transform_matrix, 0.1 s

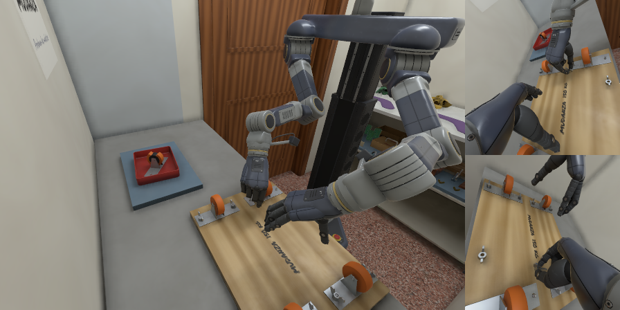R 574 138 66, 0 0 -100, 69 73 0, 0, tips 16 36 124, 17 59 126, 7 45 63, -10 42 56, -22 42 51. L 616 308 140, 0 0 -100, -48 88 0, 96, tips 15 12 123, 21 -106 124, 4 -107 125, -13 -107 122, -28 -104 102. Base. Camera 932 481 539, -50 -68 -54, -81 58 3
right matrix: -0.727 0.687 0.001 0.574 0.687 0.727 0.002 0.138 0.001 0.002 -1.000 0.066; gripper: 0.000; thumb: 0.016 0.036 0.124; index: 0.017 0.059 0.126; middle: 0.007 0.045 0.063; ring: -0.010 0.042 0.056; little: -0.022 0.042 0.051
left matrix: -0.875 -0.484 0.000 0.616 -0.484 0.875 0.002 0.308 -0.001 0.001 -1.000 0.140; gripper: 0.096; thumb: 0.015 0.012 0.123; index: 0.021 -0.106 0.124; middle: 0.004 -0.107 0.125; ring: -0.013 -0.107 0.122; little: -0.028 -0.104 0.102
base: 0.000 0.000 0.000

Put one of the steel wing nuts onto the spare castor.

right matrix: -0.818 0.575 -0.001 0.569 0.575 0.818 0.001 0.108 0.001 0.000 -1.000 0.063; thumb: 0.017 0.051 0.119; index: 0.019 0.044 0.121; middle: 0.007 0.044 0.063; ring: -0.011 0.042 0.056
left matrix: -0.875 -0.484 -0.001 0.616 -0.484 0.875 0.002 0.308 0.000 0.002 -1.000 0.140; thumb: 0.015 0.011 0.123
